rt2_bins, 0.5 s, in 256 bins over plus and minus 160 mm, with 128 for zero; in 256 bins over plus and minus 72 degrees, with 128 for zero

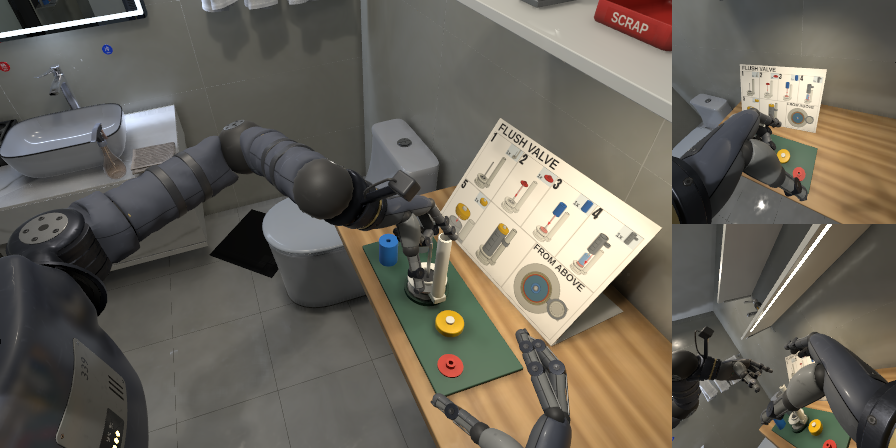R 551 -106 348, -13 99 -5, 89 14 43, 96, tips 15 -12 123, 21 106 124, 4 106 125, -13 107 122, -28 104 102. L 587 87 325, 33 -40 -85, -77 -64 0, 72, tips 15 12 123, 15 -106 124, 6 -43 75, -10 -40 66, -21 -39 60. Camera 354 -308 819, 16 71 -68, 96 -28 -7

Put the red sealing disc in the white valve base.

0 128 128 128 128 128 128 0 128 128 128 128 128 128 128 128 128 128 128 128 128 128 128 130 129 115 128 128 128 91 128 120 129 128 136 128 128 128 128 128 128 128 128 128 128
